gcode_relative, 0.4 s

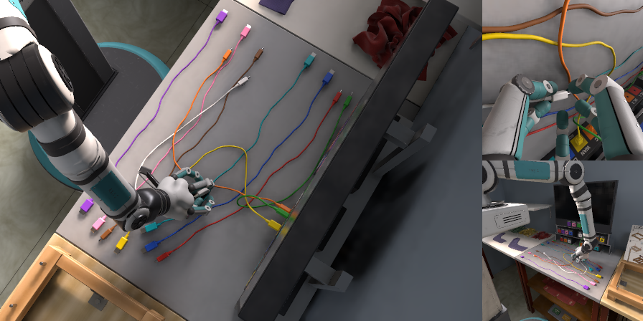R 562 -120 26, 31 53 -79, 83 26 50, 36, tips 0 -25 146, 25 -8 146, 16 21 146, -16 21 146, -25 -8 146. Base. Camera 748 -244 1274, -11 19 -98, 85 53 1

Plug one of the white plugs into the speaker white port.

G91 G1 X-0.2 Y0.4 Z0.0 A0.0 B0.0 C0.0 S28.1
M100 (thumb) 0.0 5.7 0.2
M100 (index) -4.1 1.4 -0.3
M100 (middle) -3.1 -3.3 -0.1
M100 (ring) 3.1 -4.3 -0.1
M100 (little) 4.1 1.7 -0.2
